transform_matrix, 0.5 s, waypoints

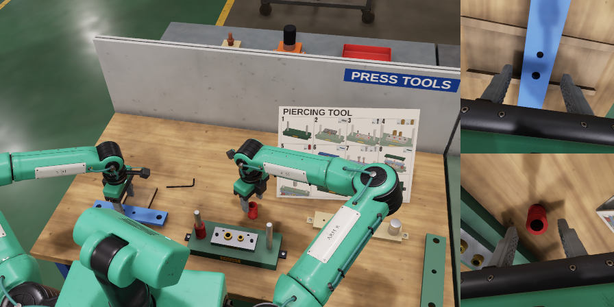R 573 -165 72, 0 0 -100, 83 -56 0, 56. L 536 230 72, 0 0 -100, -99 12 0, 67. Base. Camera -319 -281 1231, 68 13 -72, 13 -99 -6
right matrix: 0.561 0.828 0.002 0.573 0.828 -0.561 -0.005 -0.165 -0.003 0.004 -1.000 0.072; gripper: 0.056
left matrix: -0.118 -0.993 0.001 0.536 -0.993 0.118 -0.001 0.230 0.001 -0.001 -1.000 0.072; gripper: 0.067
base: 0.000 0.000 0.000

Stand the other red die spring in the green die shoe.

right matrix: 0.562 0.827 0.003 0.573 0.827 -0.562 -0.004 -0.164 -0.002 0.005 -1.000 0.049
